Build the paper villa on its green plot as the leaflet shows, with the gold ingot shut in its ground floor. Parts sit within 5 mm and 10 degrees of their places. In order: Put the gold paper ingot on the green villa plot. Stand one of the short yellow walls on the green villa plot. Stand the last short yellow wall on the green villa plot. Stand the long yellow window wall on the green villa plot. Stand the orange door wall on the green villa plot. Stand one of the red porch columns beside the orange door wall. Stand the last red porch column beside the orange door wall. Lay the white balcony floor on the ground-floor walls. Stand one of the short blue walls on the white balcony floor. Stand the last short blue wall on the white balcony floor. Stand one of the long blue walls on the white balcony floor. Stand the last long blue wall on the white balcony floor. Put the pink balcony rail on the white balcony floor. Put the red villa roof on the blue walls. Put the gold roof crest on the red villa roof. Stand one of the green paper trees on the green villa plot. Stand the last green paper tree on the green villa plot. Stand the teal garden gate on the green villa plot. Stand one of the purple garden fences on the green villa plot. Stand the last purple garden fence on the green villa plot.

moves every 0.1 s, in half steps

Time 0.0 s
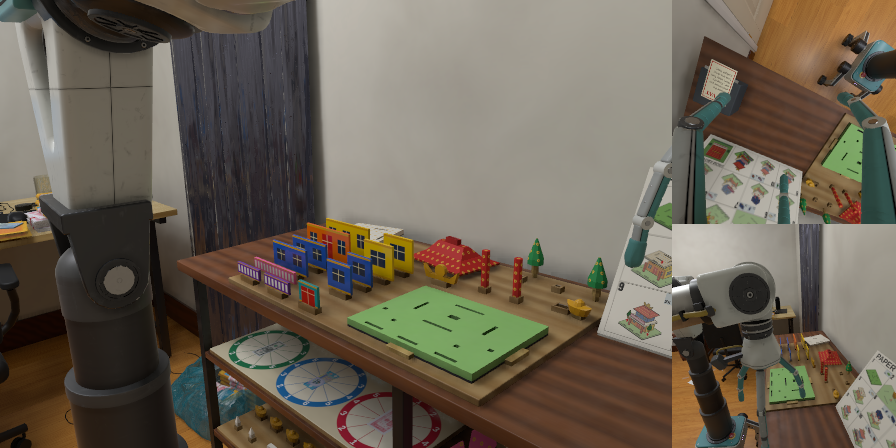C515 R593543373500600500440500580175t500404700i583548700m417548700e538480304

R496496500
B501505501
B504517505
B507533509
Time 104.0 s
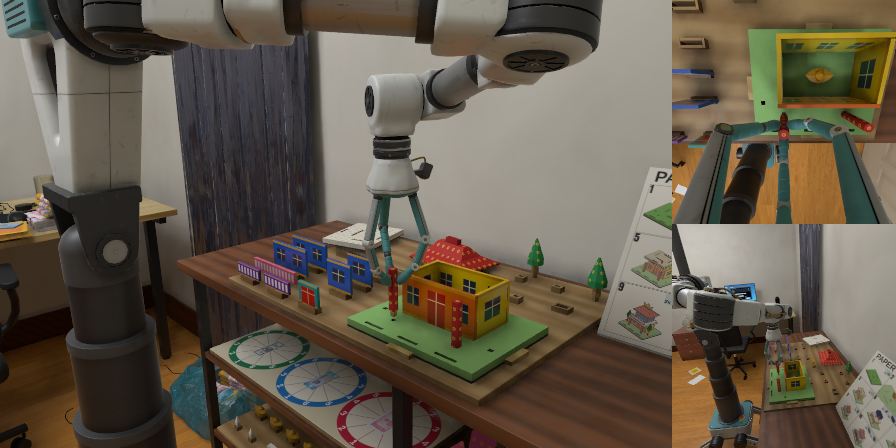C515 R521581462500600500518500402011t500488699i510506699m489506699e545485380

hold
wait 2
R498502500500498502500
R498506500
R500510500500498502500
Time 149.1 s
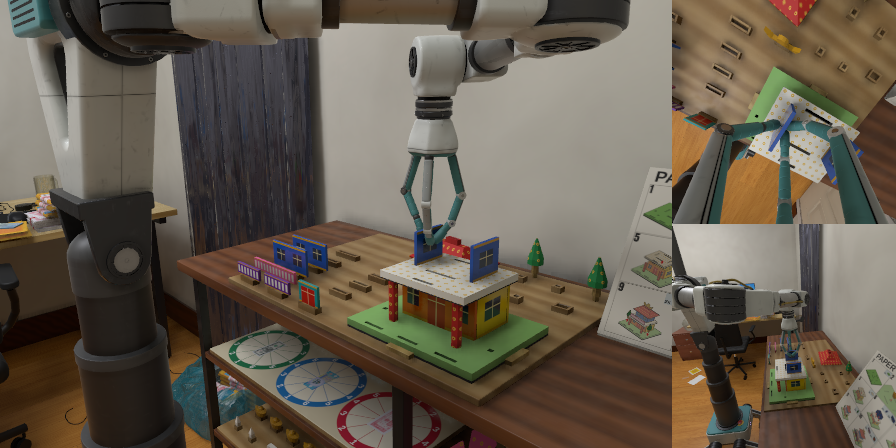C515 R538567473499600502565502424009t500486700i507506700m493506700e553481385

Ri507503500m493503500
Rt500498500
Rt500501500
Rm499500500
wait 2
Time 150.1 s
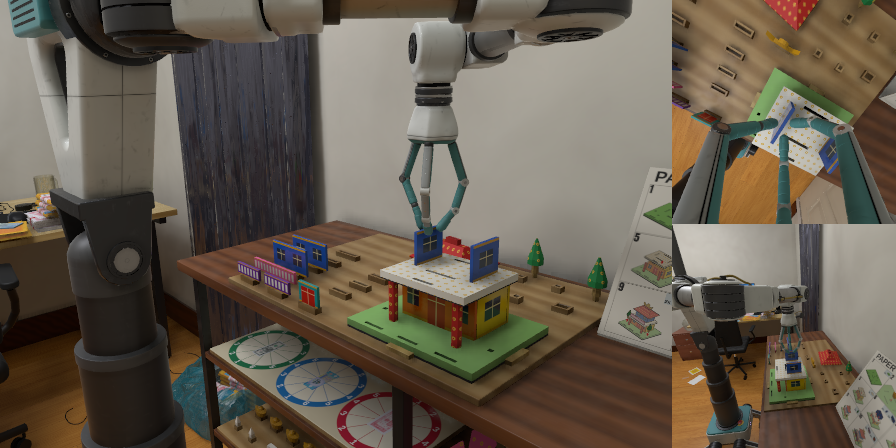C515 R538560473499600503565503424021t500483700i514509700m485508700e553479384

R484384518500488500500
R467392539498474500500
R444432567498456500500
R426480590498442500500
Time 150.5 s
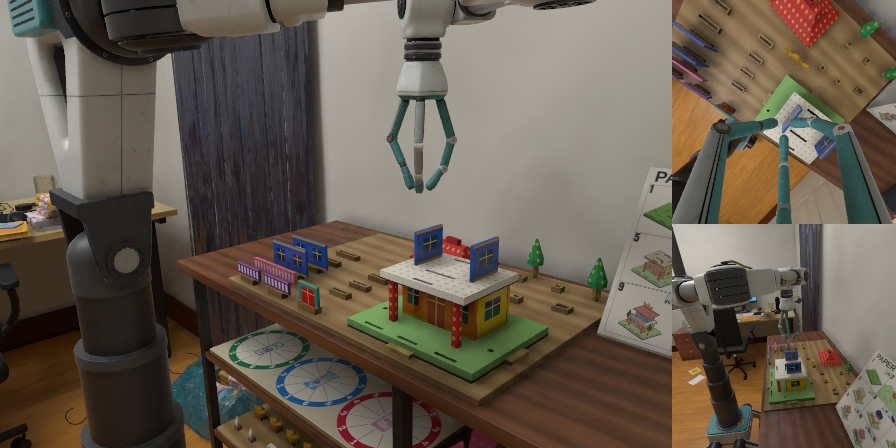C515 R533544480499600502576502435021t500483700i515509700m485508700e553471390

R413520602498434500500
R409540606498432500500
R409544606500430500500e475520625
R409546606500430500500
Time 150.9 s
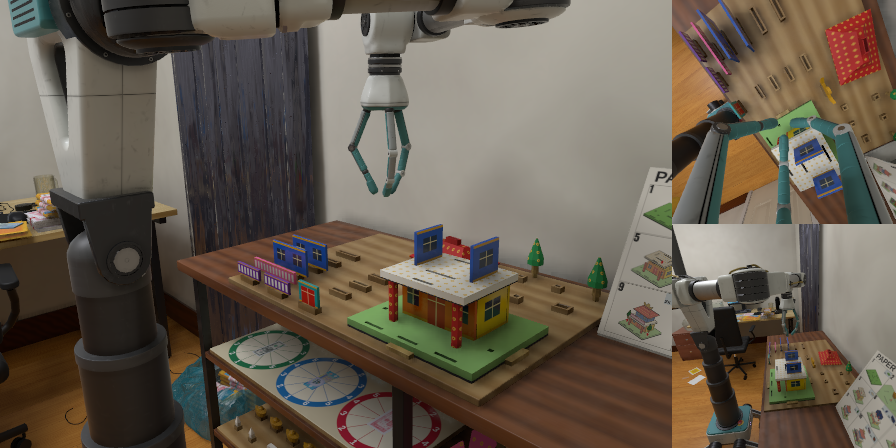C515 R519550497498600500595502469021t500483700i515509700m485508700e550473411

R411546606500430500500
R411548606500430500500
R411548604502430500500
R411546604502430502500
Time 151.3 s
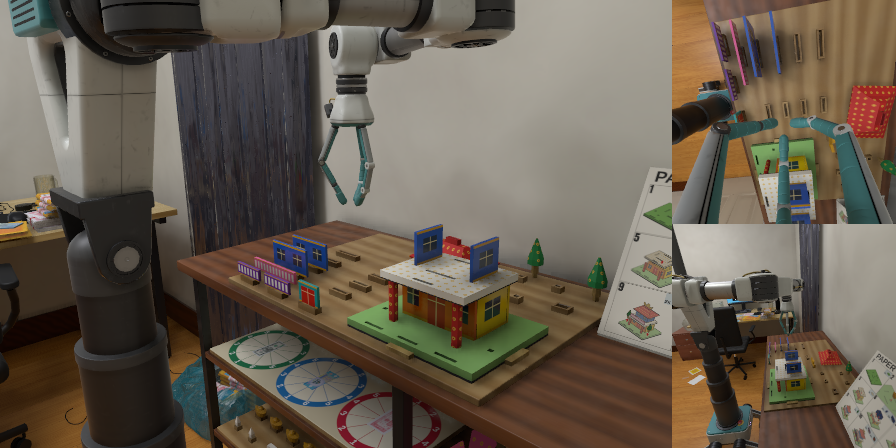C515 R504559515498600499600502509021t500483700i515509700m485508700e542478432

R409546604502430502500
R411546606502430502500
R413548604502432502500
R417552596502436502500
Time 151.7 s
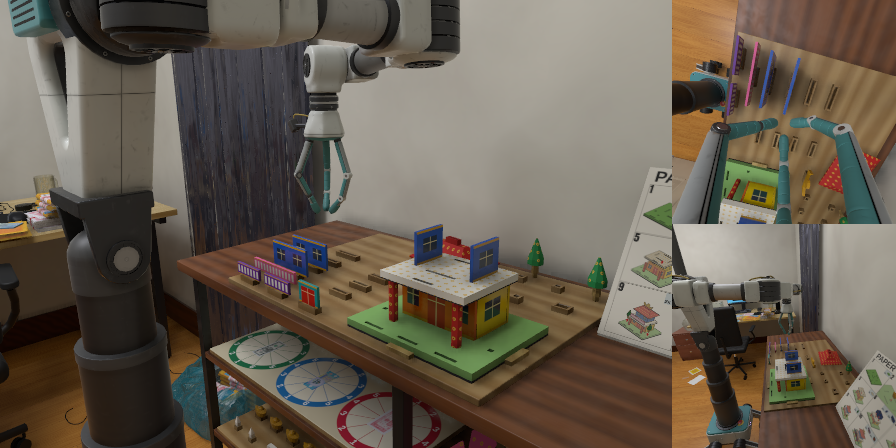C515 R490567532497600498588504547021t500483700i515509700m485508700e530483451

R434560576502450500500
R451564555502464500500
R473558531502478500500
R486548514
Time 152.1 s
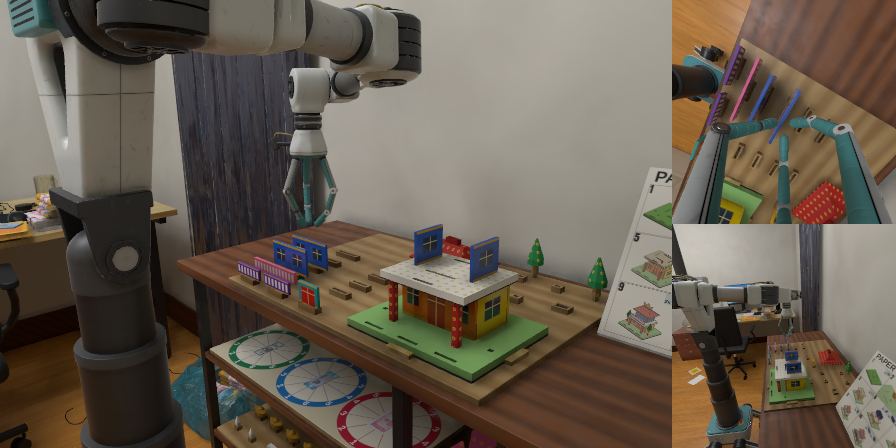C515 R483577541497600497577504564021t500483700i515509700m485508700e518489461

R494532504
R496520500
hold
R498502500
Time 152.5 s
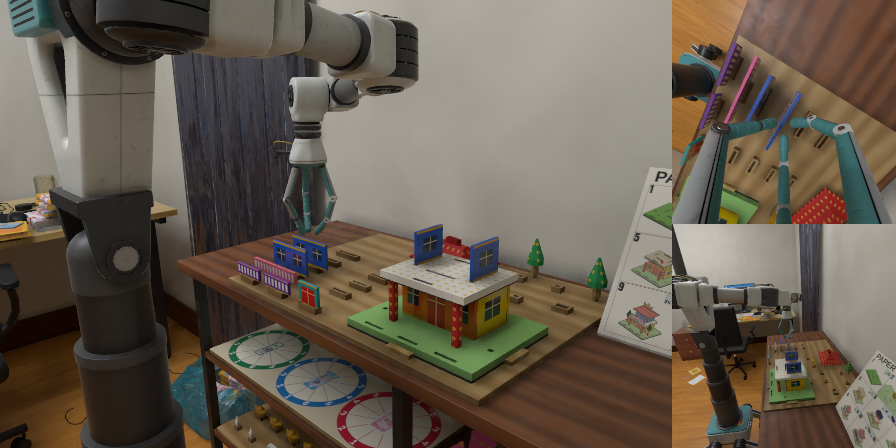C515 R482581541497600498576504565021t500483700i515509700m485508700e517492462

hold
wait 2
R498510498
R500522498
R500536498
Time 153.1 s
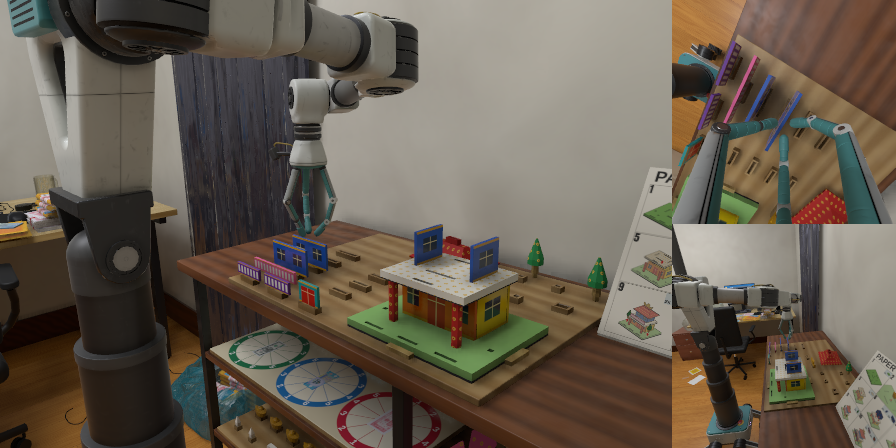C515 R483582541497600498576504565021t500483700i515509700m485508700e517493461

R498542500
R496538500
R496530500
R498518500
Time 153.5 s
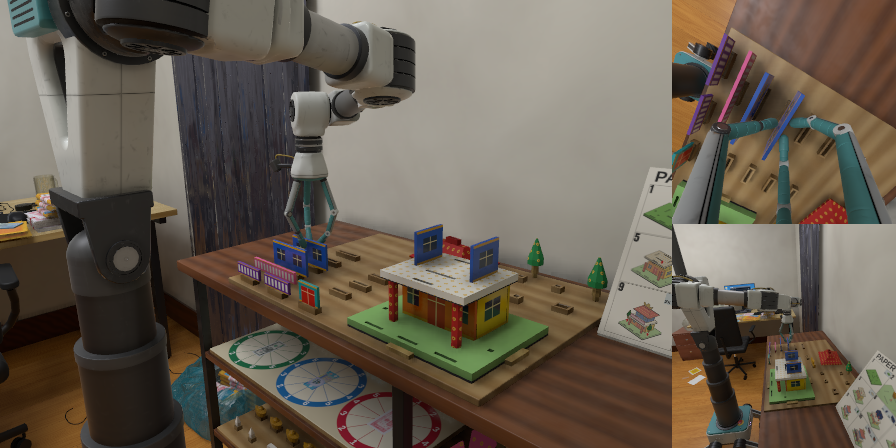C515 R483589541497600498576504565021t500483700i515509700m485508700e516496462

hold
R498502500
Rt500504500i496498500m503499500
Rt500506500i495497500m505497500
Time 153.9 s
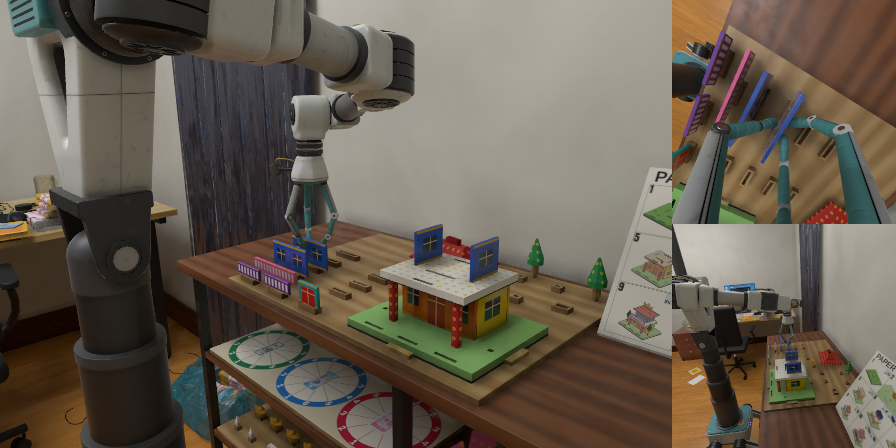C515 R483590541497600498576504565020t500483700i514508700m486508700e516497462

Rt500506500i495497500
Rt500506500i494496500m505497500
Rt500506500i494496500m505497500
Rt500501499i498499499
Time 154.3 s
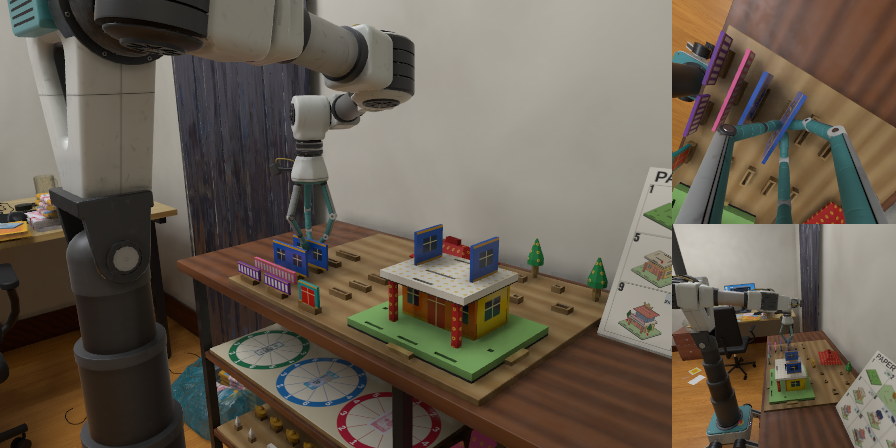C515 R483590541497600498576504565008t500489701i508505701m491506700e516497462

Rt500500499m505496500
R496500500m506496499
Rt500508498i493495498m504497498
Rt500513496i488492496m508494495
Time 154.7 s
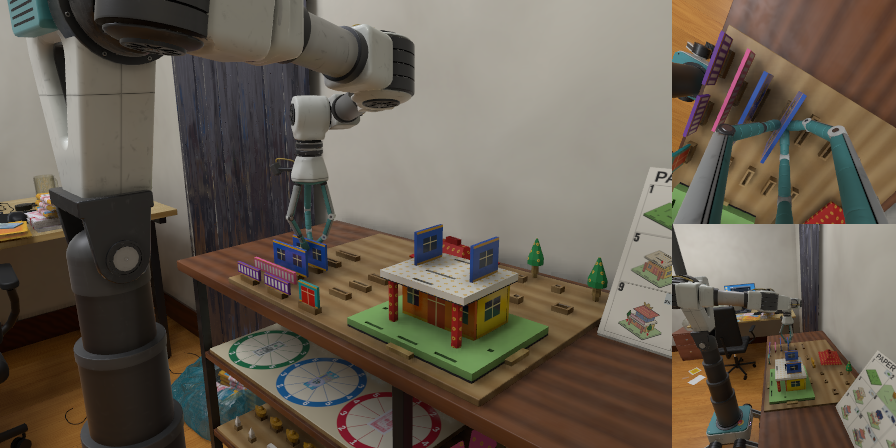C515 R483590541497600498576504565005t500488700i507505699m495504700e516497462

Rt500513496
R498498500m509492495
Rt500510497i491492496
Ri492491496m508492496
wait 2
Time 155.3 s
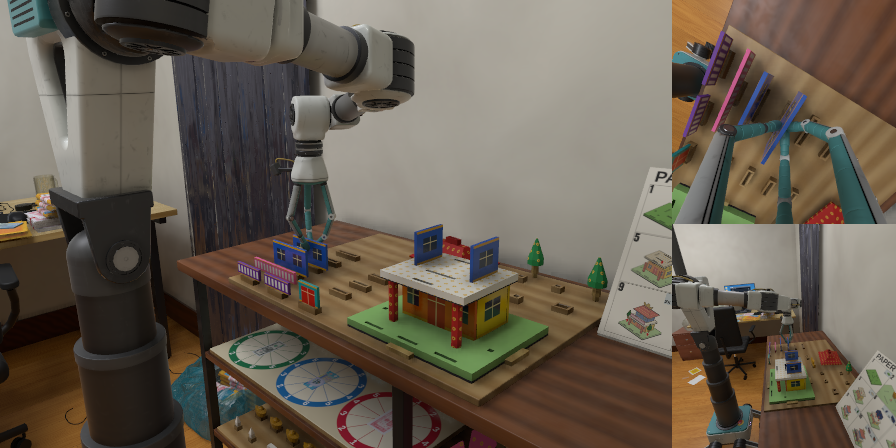C515 R483590541497600498576504565003t500490700i505504699m495504699e516497462

R498482500
R498464500
R500436498
R506420490i492491496m507491496
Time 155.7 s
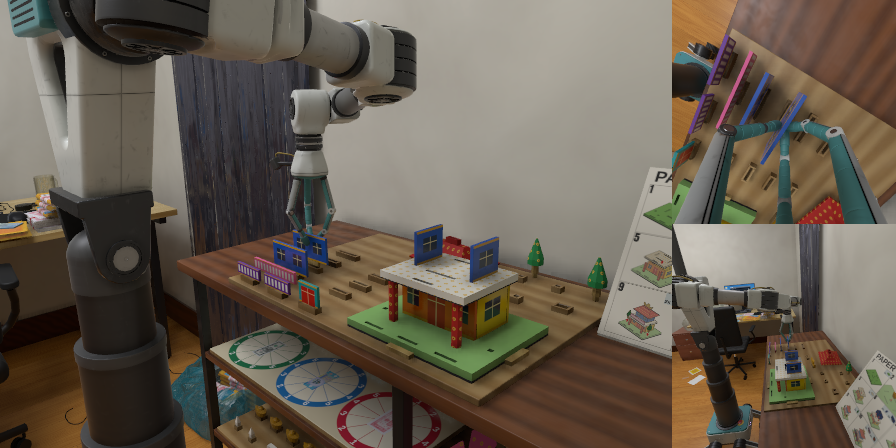C515 R483586541497600498576504565003t500490700i505504699m495504699e517495461

R535420469
R563432446
R590450424
R600460417
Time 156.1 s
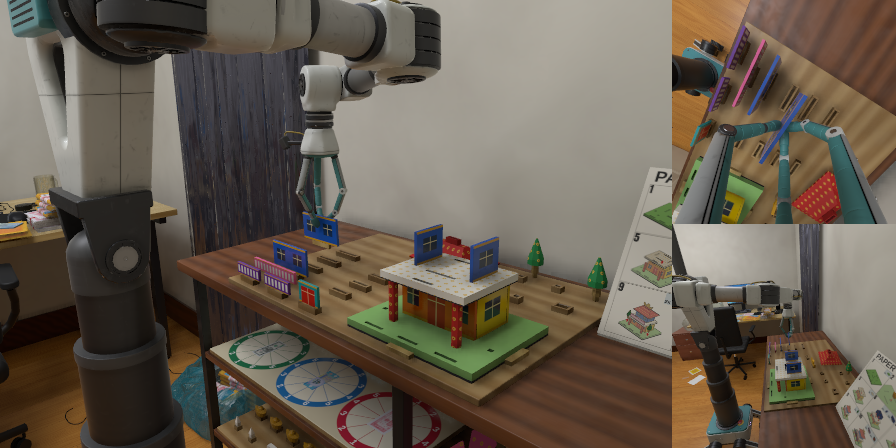C515 R491574534497600498576503565002t500490700i504504699m494504699e526488454

R604464413
R602466413i493490496m507492496
R602466413
R602466413
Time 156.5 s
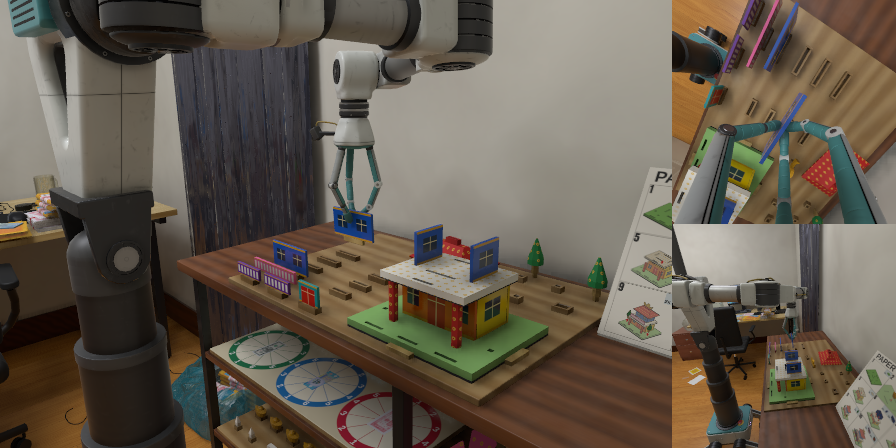C515 R509568520497600498576503565002t500490700i505504699m495504699e539484437

R602466413
R602466415
R602466415498502500500i493490496m506492497
R602466415e532478405
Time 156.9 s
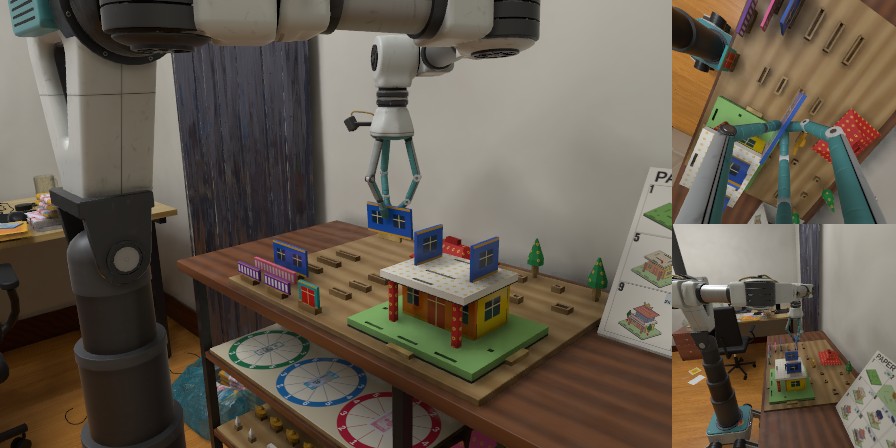C515 R527563505497600498576503565002t500490700i505504699m495504699e547481420

R602466413e529476401
R602466413
R602464413
R600466415
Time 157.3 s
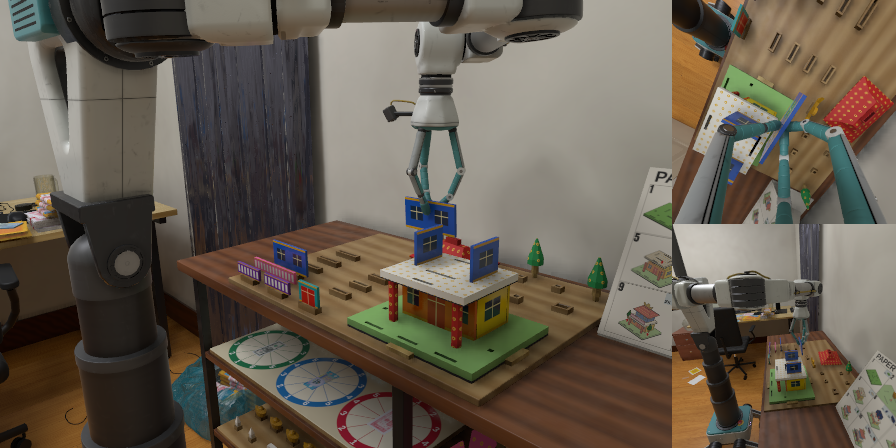C515 R544558491497600498576504564002t500489700i505504699m494503699e552477404

R588476416
R572492420
R542512429
R516526442
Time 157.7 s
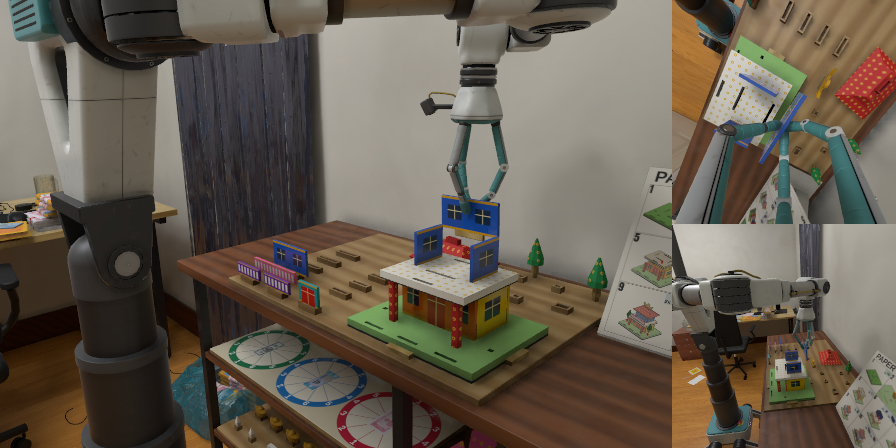C515 R558556477497600498576504564002t500489700i505504699m494503699e553477390

R493532458
R483528470
R484518484
R488510492
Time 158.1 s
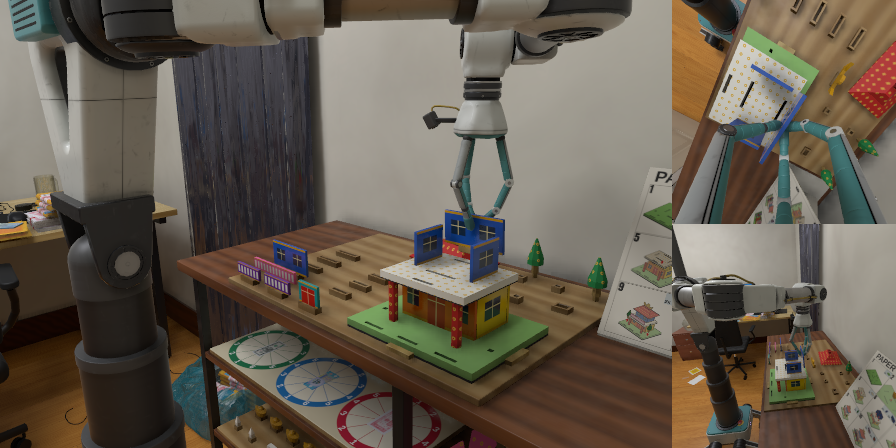C515 R557561471497600498576504564002t500489700i505504699m494503699e553479385

R494506498
R496504500
hold
hold
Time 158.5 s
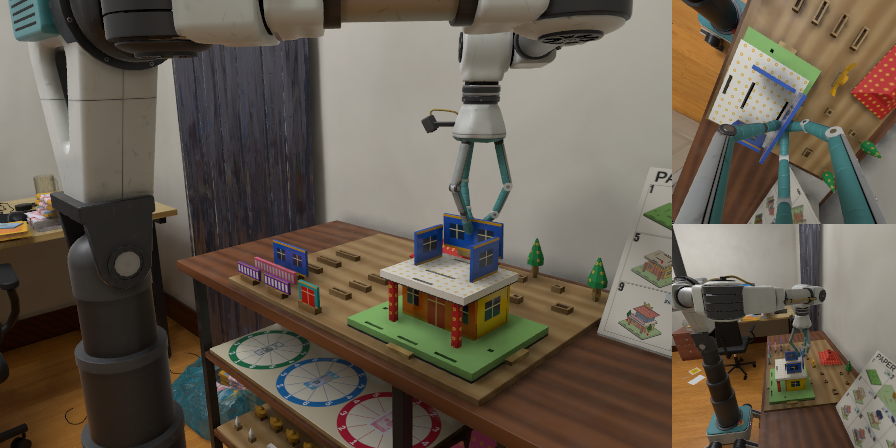C515 R556562471497600497576504564002t500489700i505504699m494503699e553479384

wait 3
R494502498500498502500
R492504494500496504500i494490496
R490504492500496506500
R492504494
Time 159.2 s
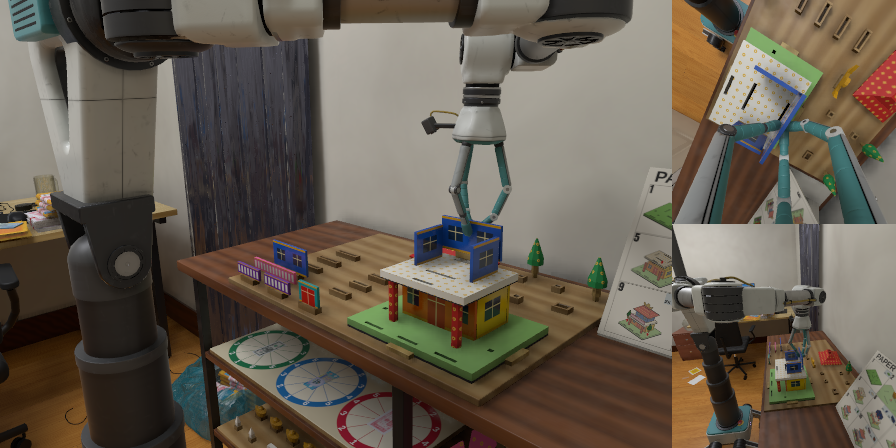C515 R555563470495600497575505566002t500489700i505503699m495503699e553480384

R494504498
R496506500
R496506500
R496508500
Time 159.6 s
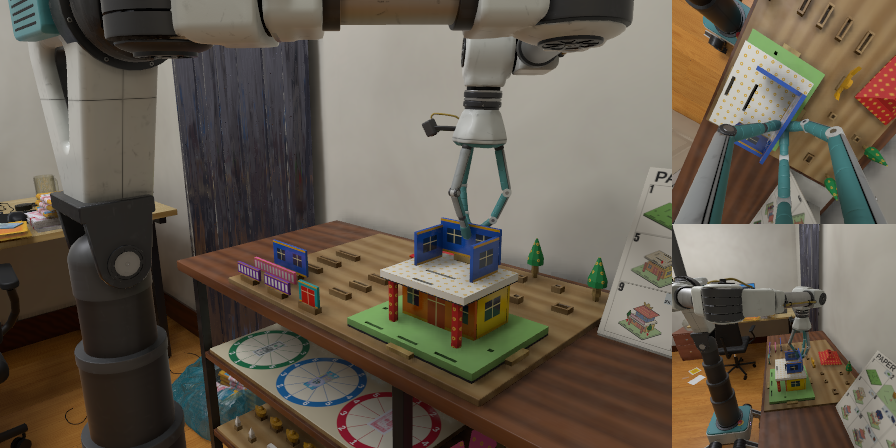C515 R555564470494600497575506566002t500489700i505503699m495503699e553481384

hold
hold
hold
hold
R498506500
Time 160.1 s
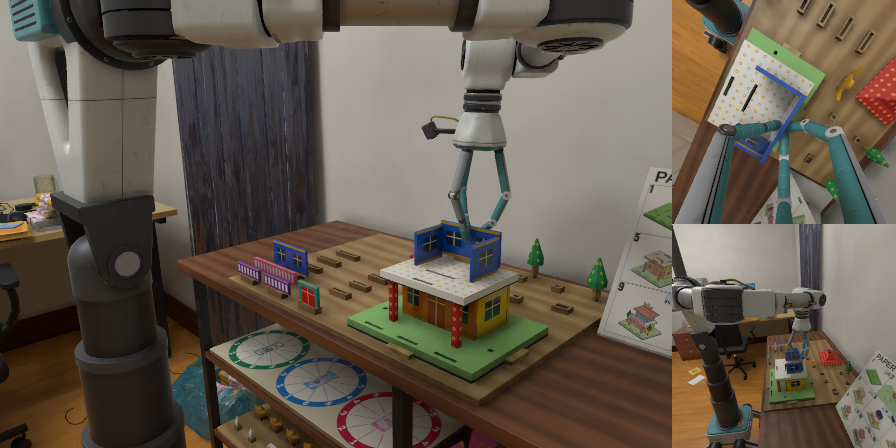C515 R555565470494600497575506566002t500489700i505503699m495503699e553481384

R498512500t500509497i496493497m504494497
Rt500503499i499498499m501498499
Rt500499500i501500500m499500500
Rt500499500i501500500m499501500
Rt500498500i502501500m498501500
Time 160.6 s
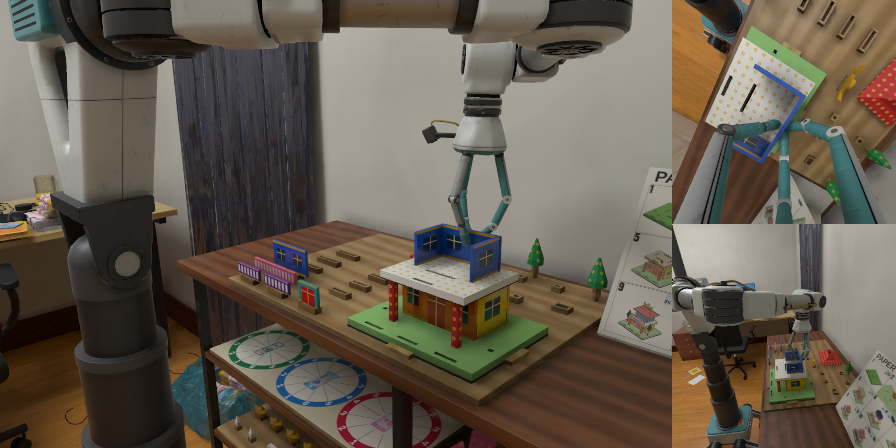C515 R555567470494600497575506566006t500487700i506504699m493505699e553482384

Rt500498500i503501500m498501500
Rt500495499i507503500m494503500
Ri507503500m494503500
Rt500498499
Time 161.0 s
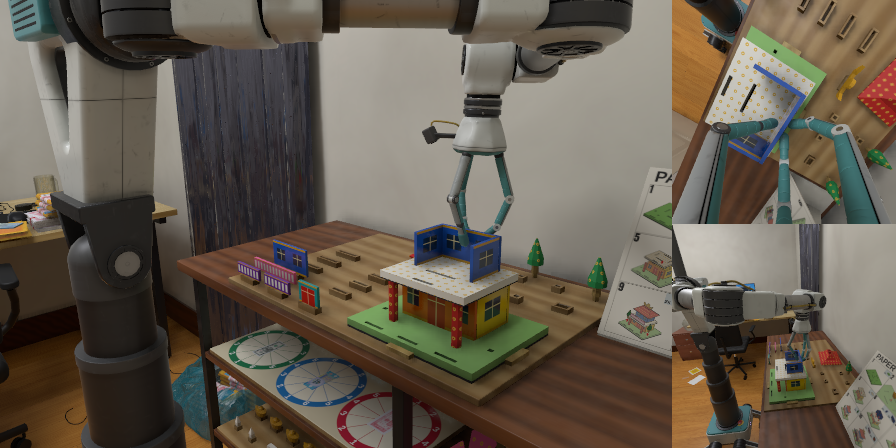C515 R555567470494600497575506566018t500482699i512507699m488507699e553482384

Rt500501500
hold
hold
R496480500
R496458502t500499500i502501500m498501500
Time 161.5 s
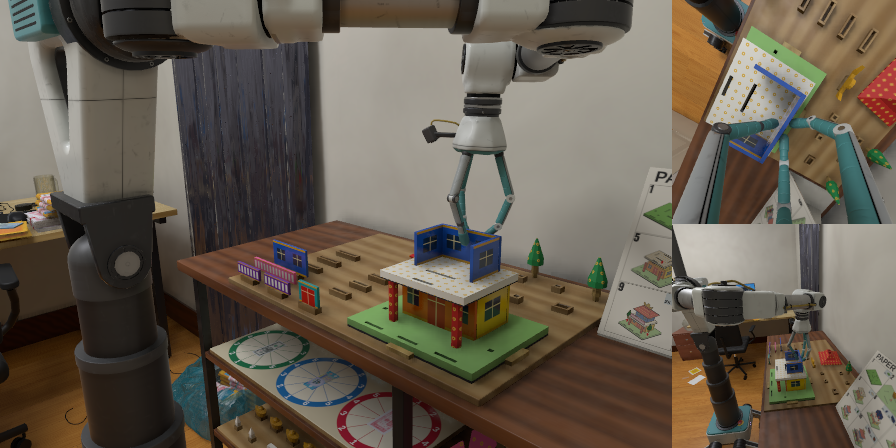C515 R555566470494600497575506566019t500484700i514508699m487508699e553482384

R490424506
R480404511
R453416533
R423446556500500498500
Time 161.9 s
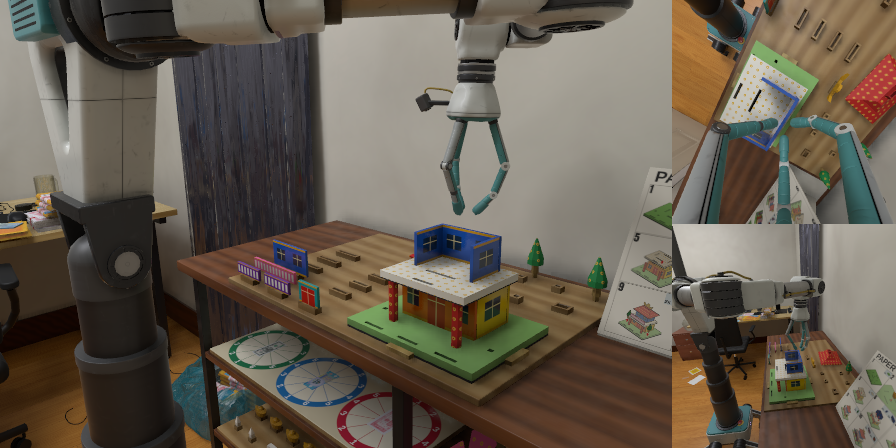C515 R551553472494600498575506566022t500483700i515509699m485509700e553477385

R398486575e500490576
R388512583
R386528585
R386534583
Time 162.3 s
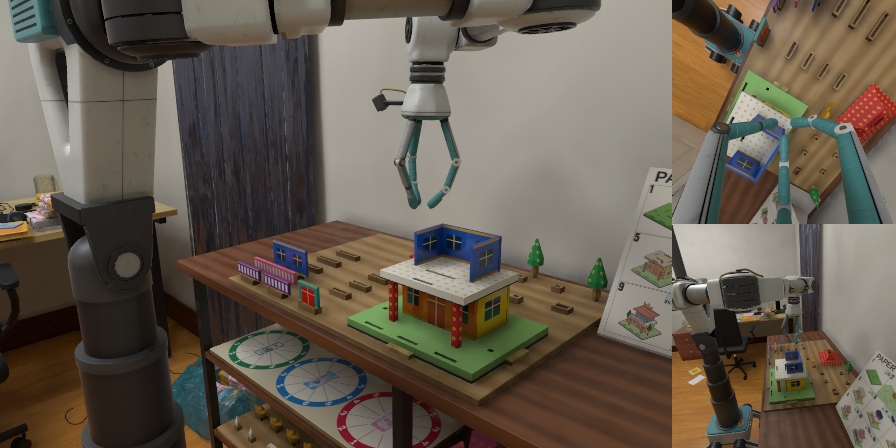C515 R534554486495600497575505566022t500483700i516509699m485509700e552476399

R386536583
R386538583500502498500
R384536583
R384536583
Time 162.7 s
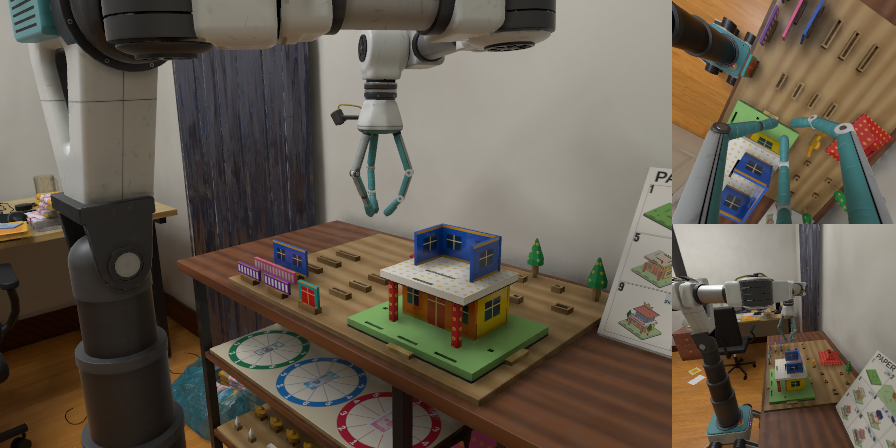C515 R515561500496600497576505565022t500483700i516509699m485509700e549479417

R386536583
R386538583e451520605
R386538583
R386538583502500498500
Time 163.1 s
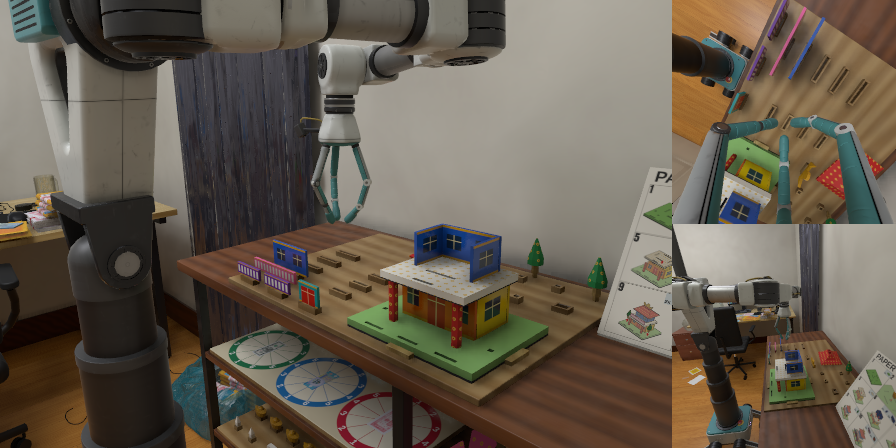C515 R497567514496600497576505565022t500483700i516509699m485509700e541483436

R386536583
R388536583
R394538577
R404540568
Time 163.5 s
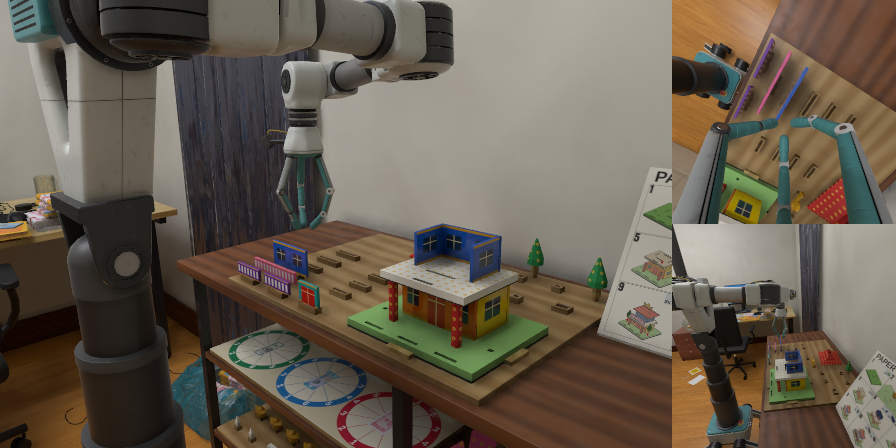C515 R479574527497600497576504565022t500483700i516509699m485509700e528487453

R431540548
R459536529
R482528512
R494516504
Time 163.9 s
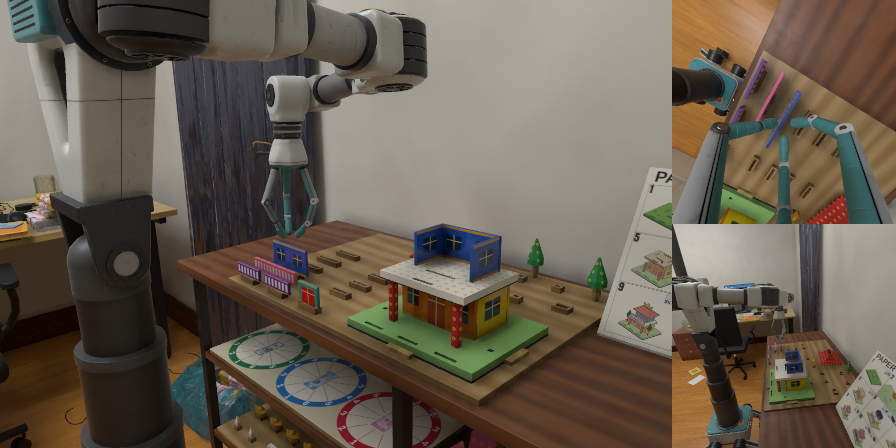C515 R472580532497600497576504565022t500483700i516509699m485509700e520491460

hold
R498502498500500498500
R498502498
hold
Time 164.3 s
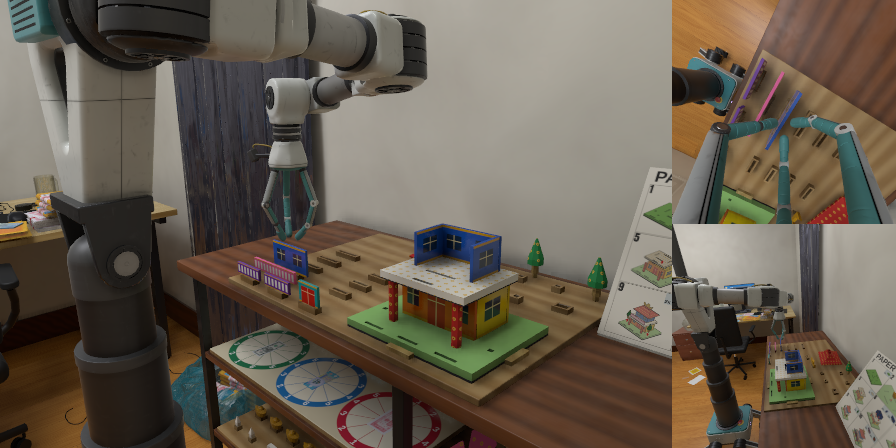C515 R472581532498600497576504565022t500483700i516509699m485509700e520492460

hold
hold
R498508500
R498520500
R498534500
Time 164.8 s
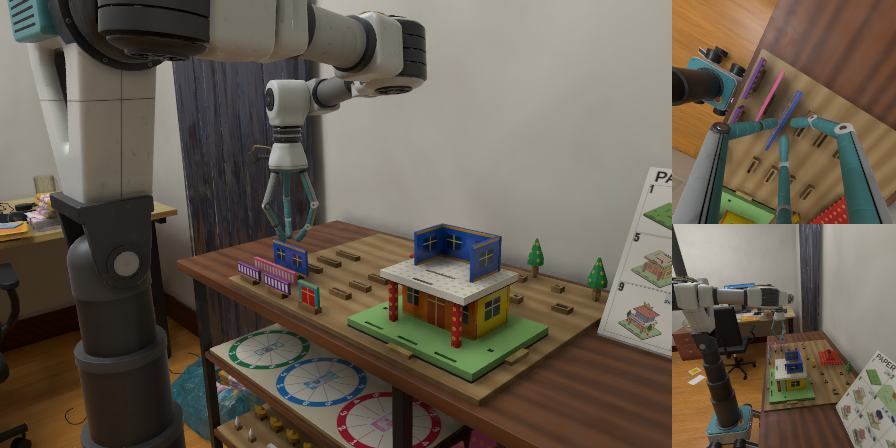C515 R472582532498600497576504565022t500483700i516509699m485509700e520493460

R498542500
R498538500
R498532500
hold
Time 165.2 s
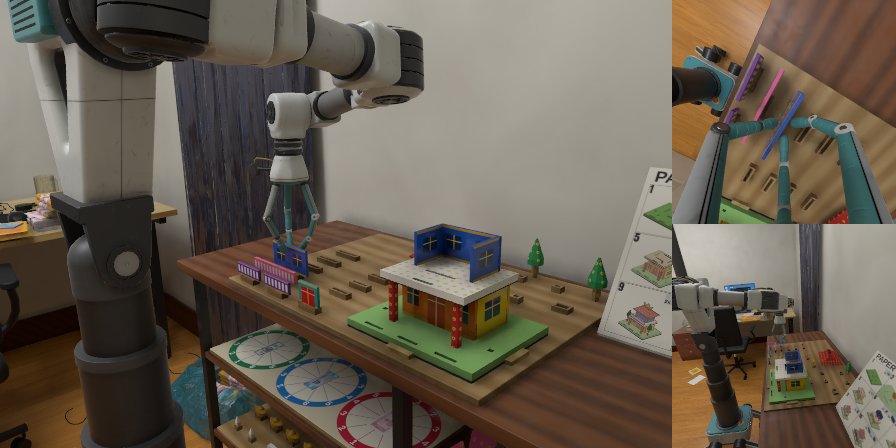C515 R472589532498600497576504565022t500483700i516509699m485509700e519496460

R496508500
hold
Rt500503500i498499500m502498500
R498500500t500505500i496498500m504497500
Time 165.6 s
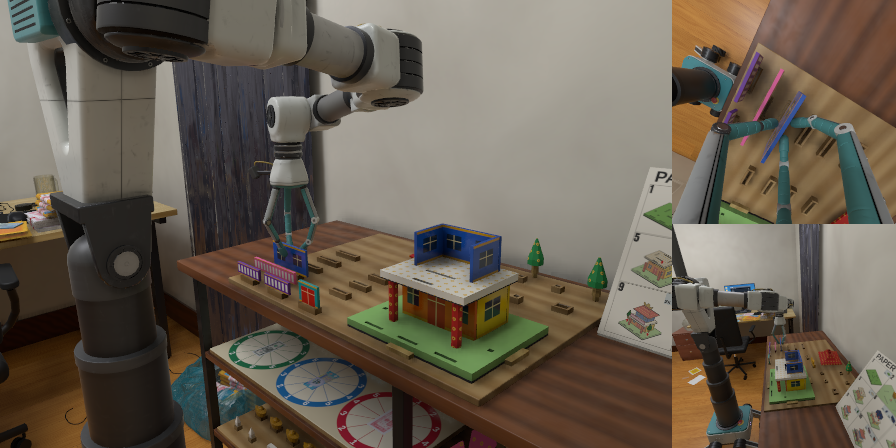C515 R472590532498600497576504565020t500484700i515509699m486508700e519497460

Rt500505500m504497500
Rt500505500i496498500m505498500
Rt500505500i496497500m505498500
Rt500505500i496497500m505498500
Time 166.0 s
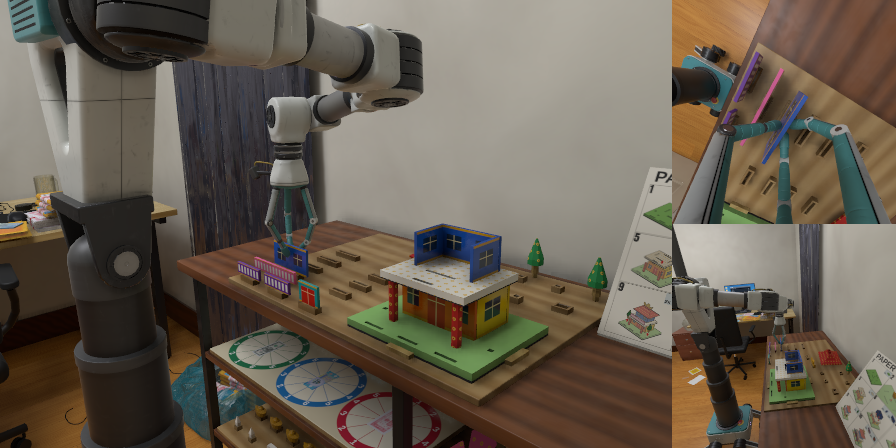C515 R472590532498600497576504565009t500490700i510506700m491506700e519497460

Rt500500499i496497500m500499500
Rt500499499i495497499
Ri495496499
Rt500505499i497498499m505497498
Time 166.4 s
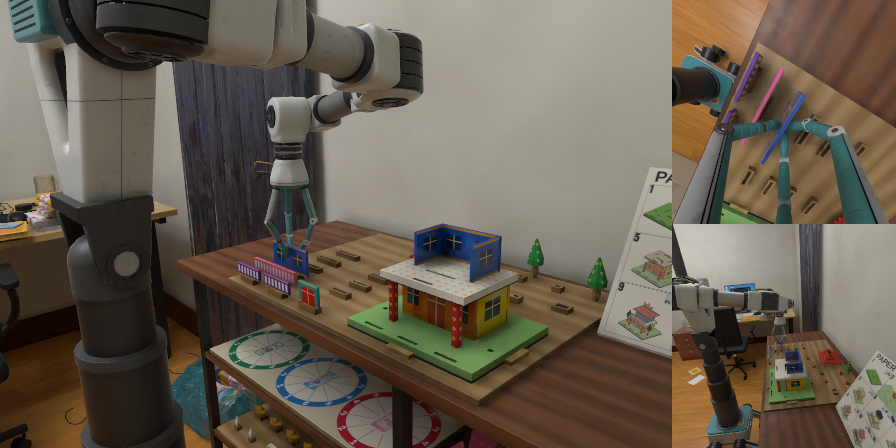C515 R472590532498600497576504565008t500488700i506504700m491505700e519497460

Rt500511497i494496497m510494496
Rt500512496i493495496m511493495
Ri493493496m508493497
Rt500508497i494492496m506492497
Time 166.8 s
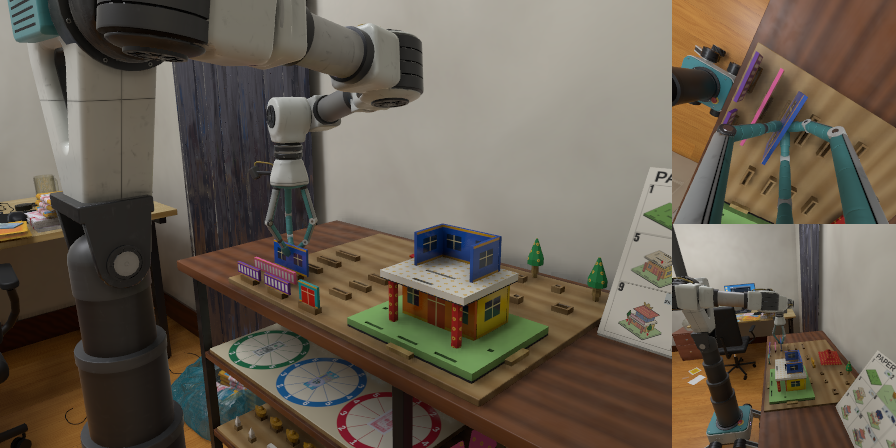C515 R472590532498600497576504565003t500491699i505505699m495505699e519497460

hold
Ri494492497
hold
hold
R496482500
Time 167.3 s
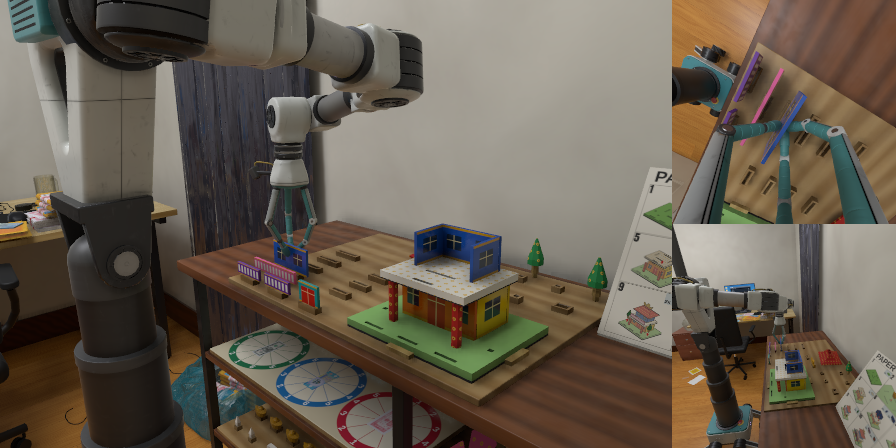C515 R472590532498600497576504565003t500490699i505504699m495504699e519497460

R498464498t500509497i495492497m505492497
R508444486
R525436469
R550440439
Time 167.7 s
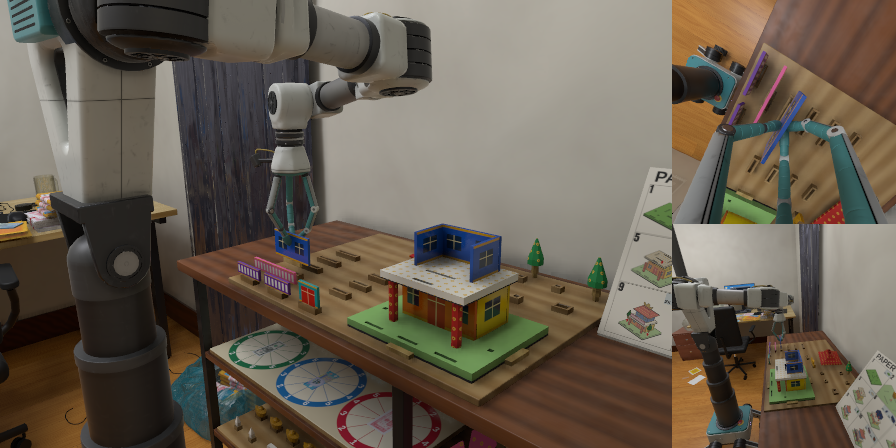C515 R475582529498600498576503565003t500490699i506504699m494504699e522493458

R570448418
R583456400i492495496m509494496
R587458394
R587458392
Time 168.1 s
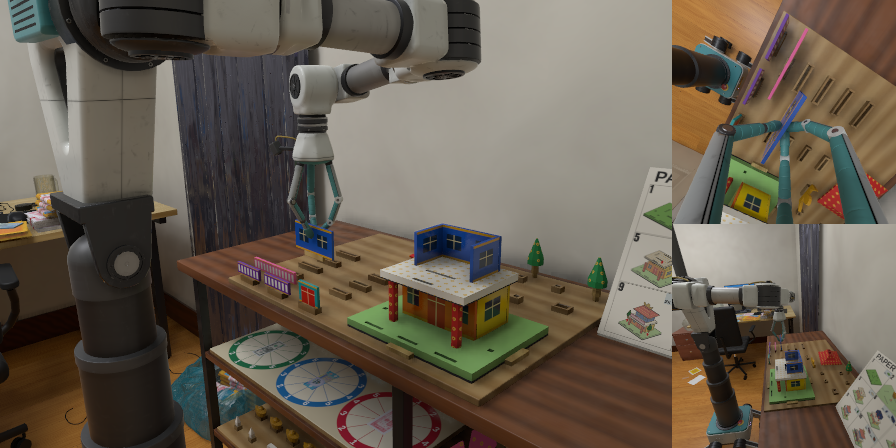C515 R488574513498600498576503565003t500490699i505505698m495504698e535487443

R587458394
R587458394
R587458396
R587458396498502500500i493493497m508493497
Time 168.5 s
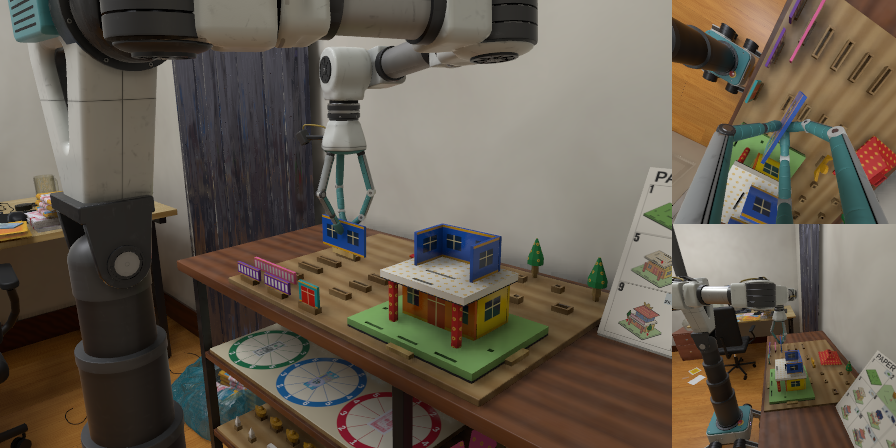C515 R503568496498600498576503565003t500490699i505505698m495504698e546483423

R587458396
R587460394e529474369
R587458394e521470369
R585458394
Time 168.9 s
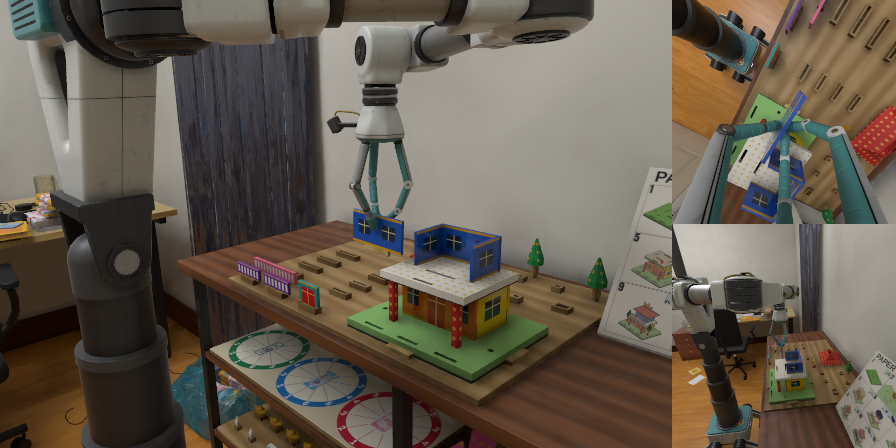C515 R518561478498600498576503565003t500490699i505504699m495504699e552478401

R585460396
R585462398498500500500
R581470404
R566492424
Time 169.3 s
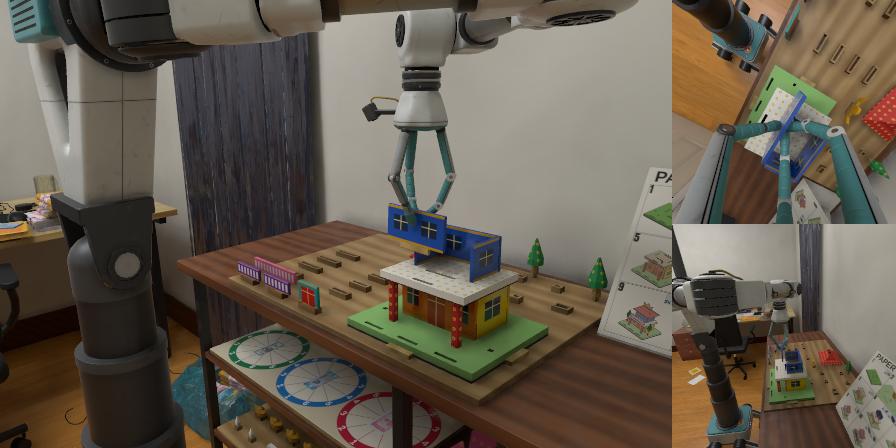C515 R533556462497600498576504565003t500490699i505504699m495504699e553476379

R551516445
R533532471
R518534488i492494496m508494496
R508526498
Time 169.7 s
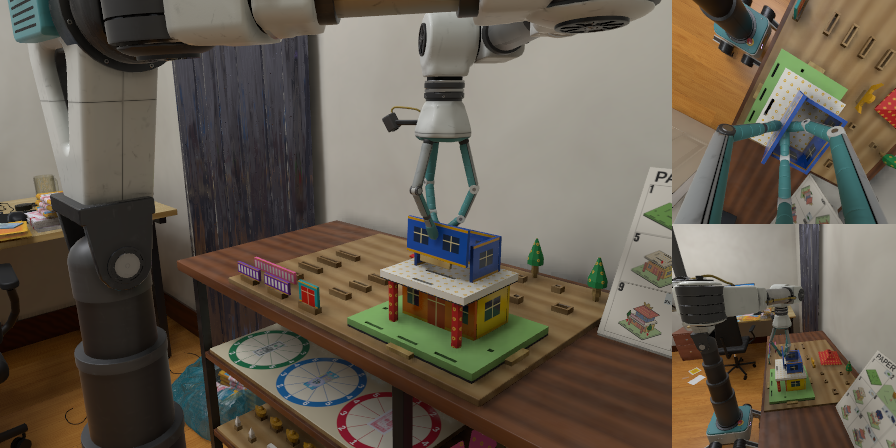C515 R539560456497600497576504565003t500490699i505504699m495504699e552478371

R502516502
R498508502
R496504500
hold
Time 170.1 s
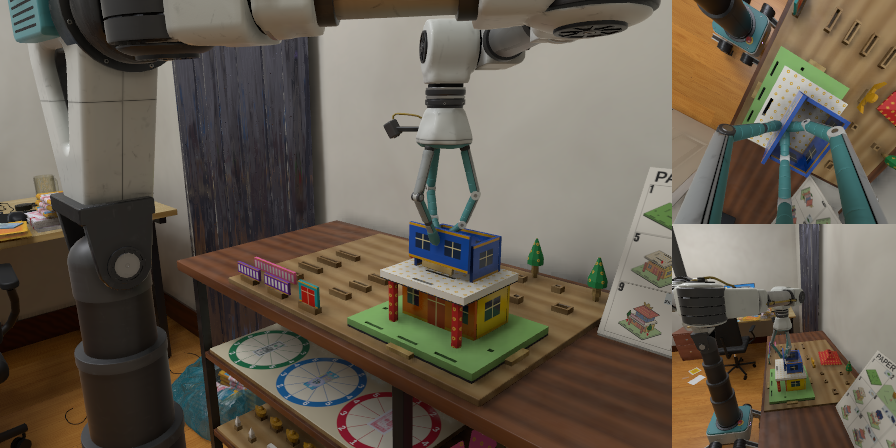C515 R539562456497600497576504565003t500490699i505504699m495504699e552479371

hold
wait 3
R502502506498502498500
R504504508498502496500
R504508508496502496500
